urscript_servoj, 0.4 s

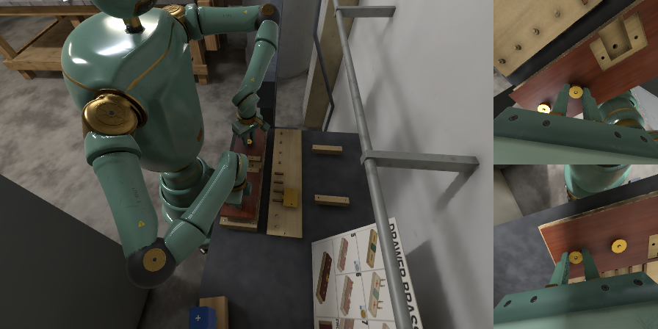R joints 65 58 -85 131 94 -101 107, 334 -226 92, 0 0 -100, 3 100 0, 24. L joints 100 14 -121 118 98 -74 -98, 331 44 92, 0 1 -100, -71 -70 0, 24. Torso joints 323. Base. Camera 451 -567 811, -13 56 -82, 99 14 -6
servoj([1.1320, 1.0191, -1.4796, 2.2886, 1.6329, -1.7710, 1.8596]) # right
rq_move(200) # right
servoj([1.7476, 0.2402, -2.1133, 2.0619, 1.7017, -1.2839, -1.7147]) # left
rq_move(200) # left
set_torso([0.323])
set_base([0.000, 0.000, 0.0000])

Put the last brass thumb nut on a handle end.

servoj([1.1434, 1.0187, -1.4951, 2.2896, 1.6288, -1.7617, 2.7155]) # right
rq_move(165) # right
servoj([1.7060, 0.2667, -2.0729, 2.0619, 1.6952, -1.3316, -2.5920]) # left
rq_move(165) # left
set_base([0.000, 0.000, -0.0001])
